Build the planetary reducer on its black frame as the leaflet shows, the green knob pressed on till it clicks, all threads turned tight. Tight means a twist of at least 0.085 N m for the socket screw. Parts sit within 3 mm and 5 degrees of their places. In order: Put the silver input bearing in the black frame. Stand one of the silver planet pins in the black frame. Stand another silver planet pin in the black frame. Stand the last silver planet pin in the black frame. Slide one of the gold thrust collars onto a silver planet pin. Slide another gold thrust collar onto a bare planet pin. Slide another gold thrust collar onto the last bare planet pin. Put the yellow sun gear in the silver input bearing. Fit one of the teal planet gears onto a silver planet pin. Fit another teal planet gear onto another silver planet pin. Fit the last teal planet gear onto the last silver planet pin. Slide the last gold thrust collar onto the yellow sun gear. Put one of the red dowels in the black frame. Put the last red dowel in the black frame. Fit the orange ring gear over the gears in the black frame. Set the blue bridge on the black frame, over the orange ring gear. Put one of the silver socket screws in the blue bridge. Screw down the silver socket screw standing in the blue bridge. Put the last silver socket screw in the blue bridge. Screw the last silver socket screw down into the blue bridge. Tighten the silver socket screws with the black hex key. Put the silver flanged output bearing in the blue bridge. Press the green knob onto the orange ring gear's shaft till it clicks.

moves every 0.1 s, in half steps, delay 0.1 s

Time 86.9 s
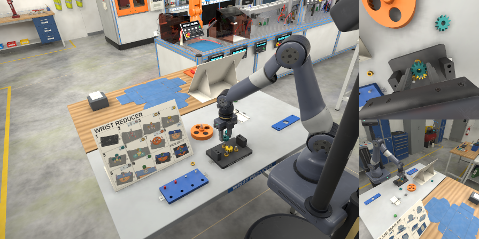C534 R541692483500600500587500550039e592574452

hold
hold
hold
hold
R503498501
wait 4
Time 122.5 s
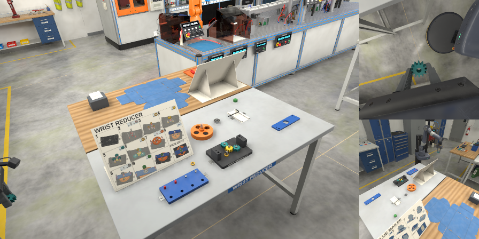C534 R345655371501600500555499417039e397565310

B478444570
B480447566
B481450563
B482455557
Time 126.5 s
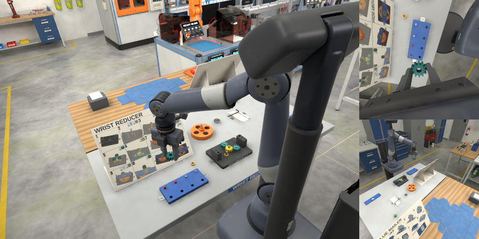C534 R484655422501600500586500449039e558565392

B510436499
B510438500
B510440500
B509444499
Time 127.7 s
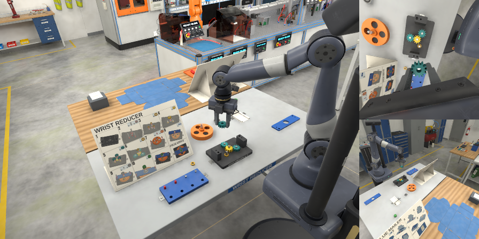C534 R536655464501600500586500448039e608565432

B503484500
B502490500
B500495500
hold
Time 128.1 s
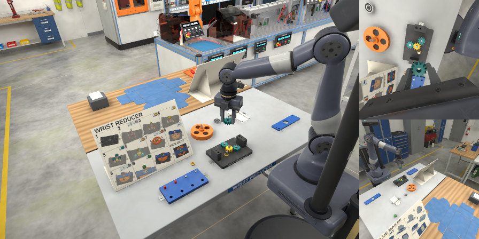C534 R541655468500600500586500448039e612565435

hold
hold
hold
R503518501
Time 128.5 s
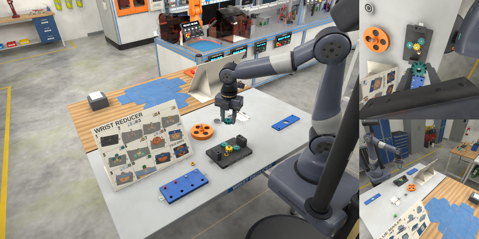C534 R541655468501600500586500448039e612565435

R501540502
R498564501500498500500
R500582500
R500590500
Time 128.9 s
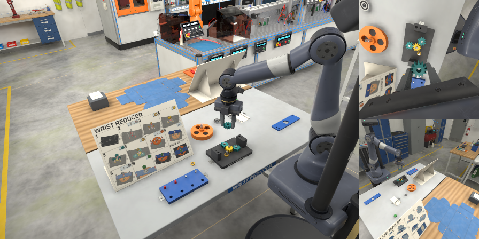C534 R541665468501600500586499449039e606566438

R501592502501498502500
R501586502
R502576499
R502556499
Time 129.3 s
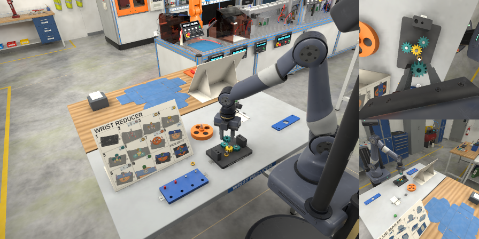C534 R540685468501600500586500450039e596570442

R502536499
R503516501
hold
hold
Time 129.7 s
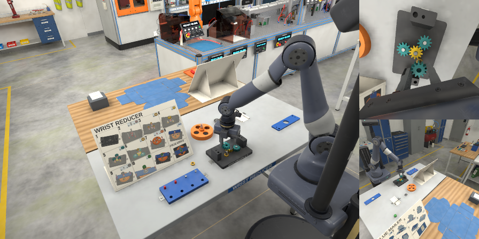C534 R540692468500600501586500450039e593572444

hold
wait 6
R502516499498500501500
R501532497
R501532497
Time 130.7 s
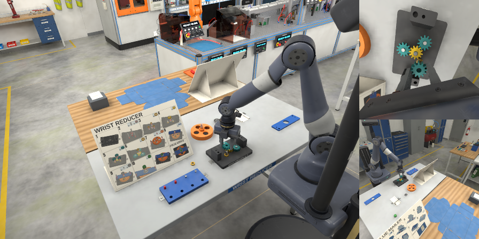C534 R541695468500600500586500450039e590573445

R503524496
R504518498
R503516501
R501518502
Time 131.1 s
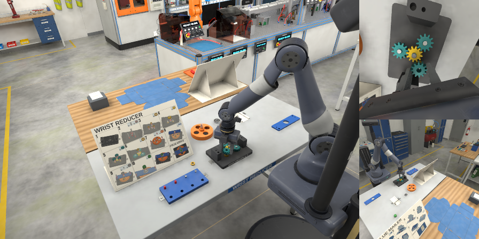C534 R541700468500600500586500450039e587575446

R502520499
R502514499
hold
hold
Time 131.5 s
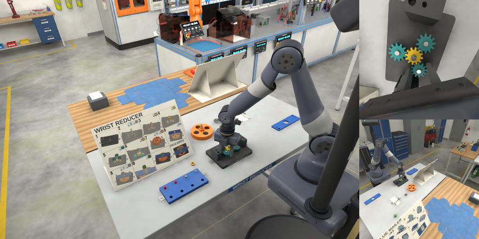C534 R541703468500600500586500450039e586576447

R502504499500500500510
R502504499500500500508
hold
hold
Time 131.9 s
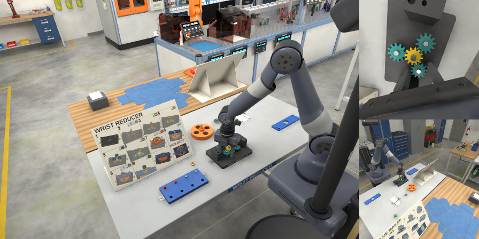C534 R540704468500600500586500450047e585576447

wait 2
R501476502
R498452501
R489430501500498500500
R474424503500496500500
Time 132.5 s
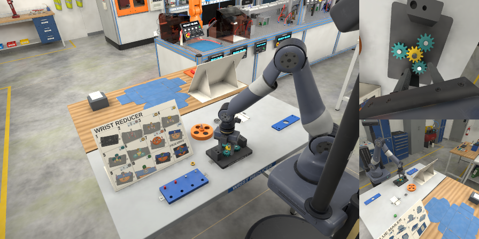C534 R540697468500600500586500450047e591573445

R444452498500490500500
R415490494500486500489
R403510489499484498500
R401512486500482500500
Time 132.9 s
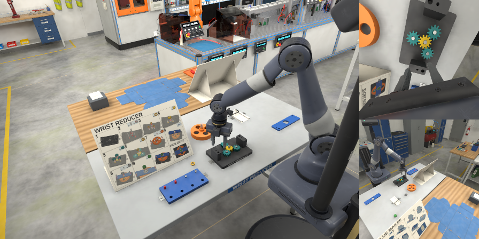C534 R523689466501600500591499459036e583576444

R405512481501482502500
R409516479500484500500
R421532481498486501500
R442546486499490503500
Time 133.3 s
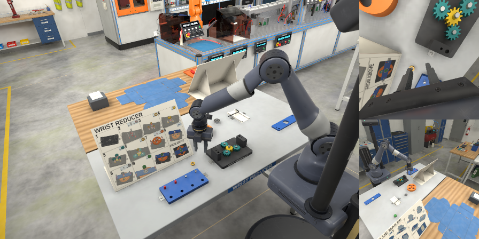C534 R504692462501600500595499469036e569587444

R468546492
R489536497501498502500
R500518500
hold
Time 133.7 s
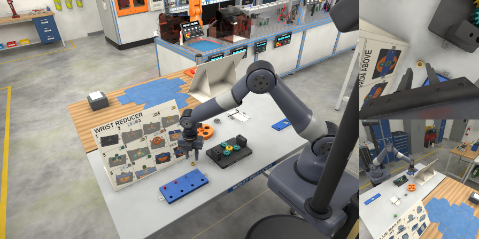C534 R498702461501600500596499473036e563592444

hold
hold
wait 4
R504516498
R504530495
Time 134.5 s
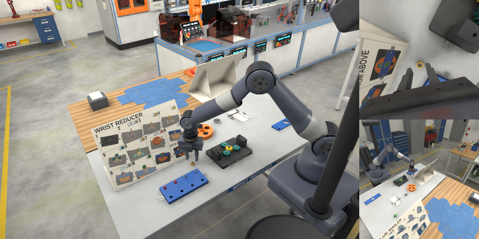C534 R498702461500600500596500473036e563592444

R503532496
R502524499
R503516501
hold
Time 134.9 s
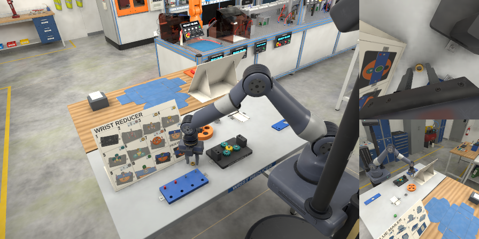C534 R498709460501600500596500473036e561595445

R502498499
R502496499500500500464
R502498499
hold
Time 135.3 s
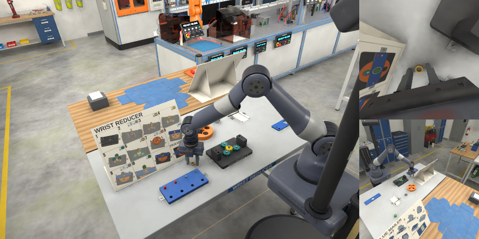C534 R498709460501600500596500473025e560595445

hold
hold
hold
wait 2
R503476501
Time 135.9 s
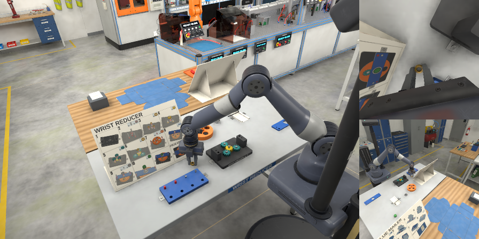C534 R498709460501600500596499473020e560595445

R507452501
R523430504498496501500
R542422509500494500500
R568436515500490500500
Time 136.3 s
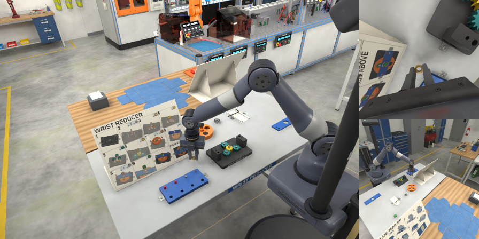C534 R504694462500600500597500476020e569587444

R587458521500486500500
R594476526499484498500
R598486529499484498500
R599490530499484498500
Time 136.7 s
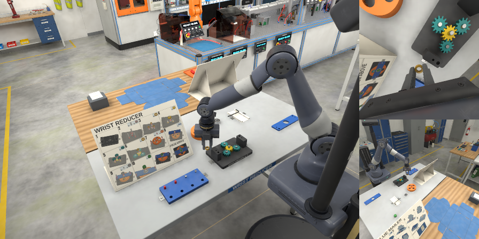C534 R522689467500600500599500487020e583576445

R596488530502484499500
R592488531502484499500
R583492530499486498500
R554506523499492498500
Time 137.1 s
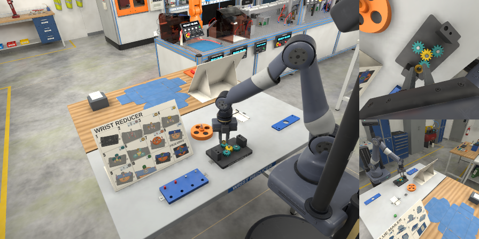C534 R542688474500600500600500498020e596571445

R527516512
R511514503502498499500
hold
R502498499500500500500
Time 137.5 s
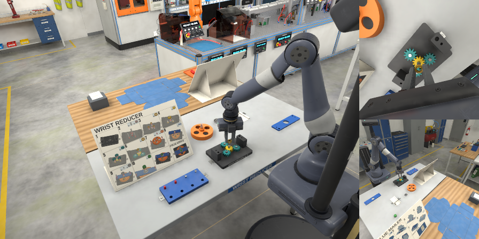C534 R545690476500600500600500500020e596571446

hold
hold
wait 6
R500520500
R500536500
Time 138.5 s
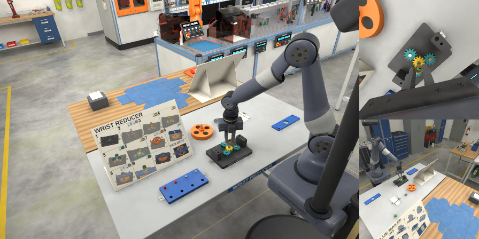C534 R545692476500600500600500500020e595571447

R500534500
R502524499
R502522499
R503522501
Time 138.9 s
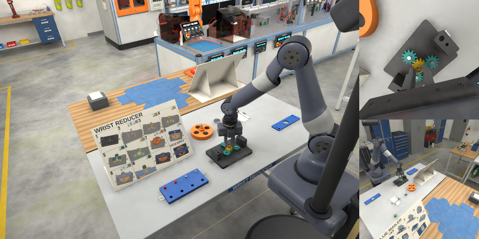C534 R545698476501600500600499500020e591574449

R503514501
R502504499
hold
hold
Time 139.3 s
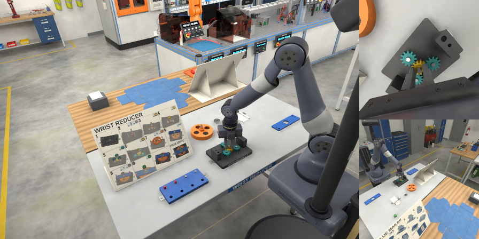C534 R545700476500600500600500500020e590574450

R502502499498500501510
R502502499498500501509
hold
hold
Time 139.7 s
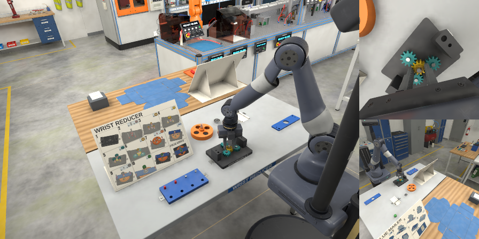C534 R545700476500600500600500500030e590574450

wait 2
R500476500
R494452497
R473442488500496500500
R447448474500494500500
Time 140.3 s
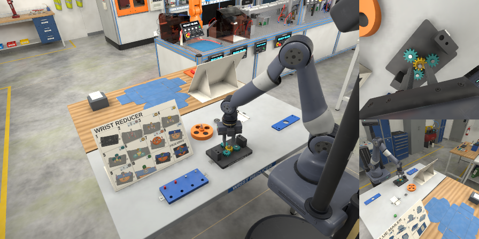C534 R542692474500600500600500501029e593572447

R425474463500494500500
R412498452500492500495
R411512446500490500500
R412512443500490500500
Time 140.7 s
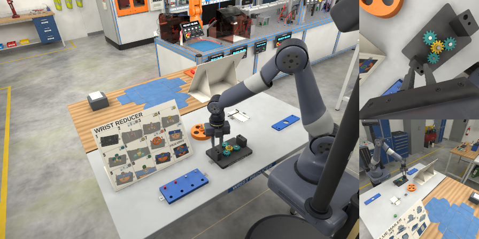C534 R524690464501600500600499507024e584576443

R414512442501492502500
R415512440499492503500
R416512439498490501500
R416510439498490501500
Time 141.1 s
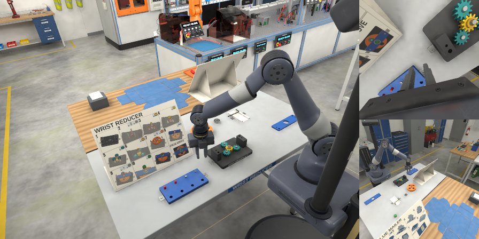C534 R505693450501600500599499514024e571583438

R414512438501490502500
R415512440501492502500
R420510441498492501500
R427508446498492501500
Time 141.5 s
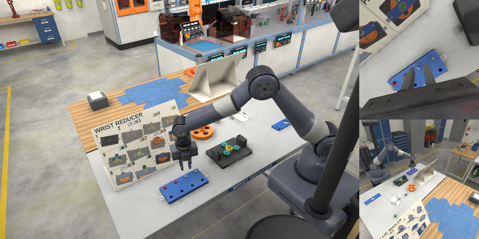C534 R486695437501600500598499521024e559594432

R444508460499494503500
R465504474501496502500
R483500486
hold
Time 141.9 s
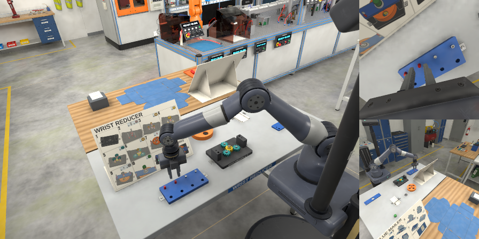C534 R477697430501600500597499524024e553601429

hold
hold
hold
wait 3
R505518497
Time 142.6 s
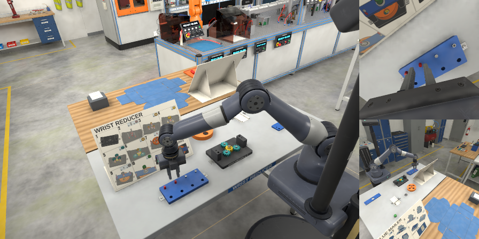C534 R477697430500600500597499524024e553601429

R508536493
R506540494
R504532498
R503518501
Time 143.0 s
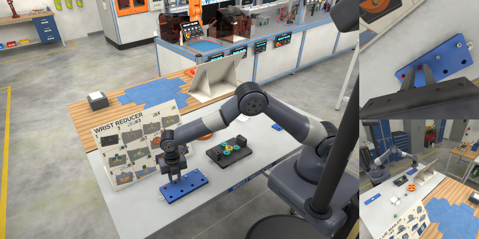C534 R478705429501600500597499524024e552604429

hold
hold
R501498502498500501476
hold
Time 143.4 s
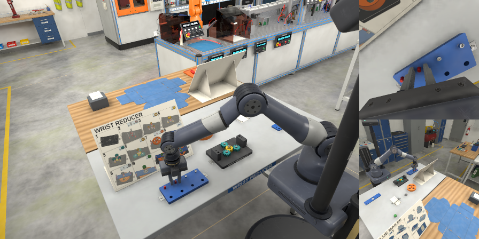C534 R478705429500600500597500524024e551604429

R502498499
hold
hold
hold
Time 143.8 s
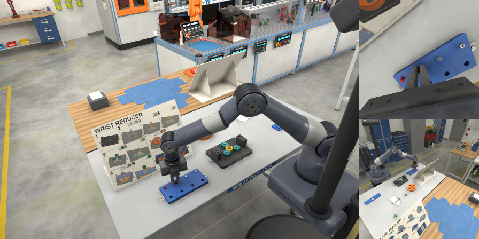C534 R478705429500600500597500524009e551604429

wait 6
R504476498
R504454500
R518436508
R538432523
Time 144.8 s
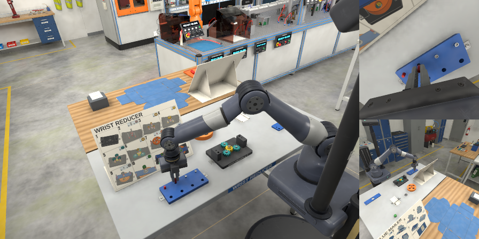C534 R480695431500600500597500524009e555599429

R561448537
R578472546
R585484551500498500500
R584486550
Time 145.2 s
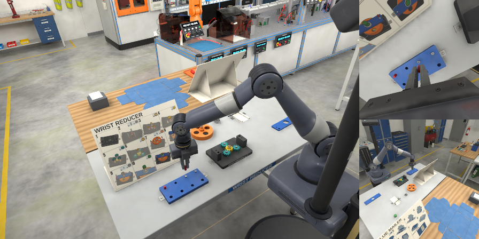C534 R494689439499600499597501525009e567587433

R585486551
R585484551
R588484552
R584486550
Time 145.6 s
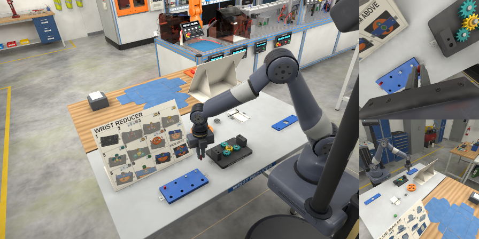C534 R513686451499600499597501525009e580577438

R579486548501498497500
R571488543
R555490534
R538492523
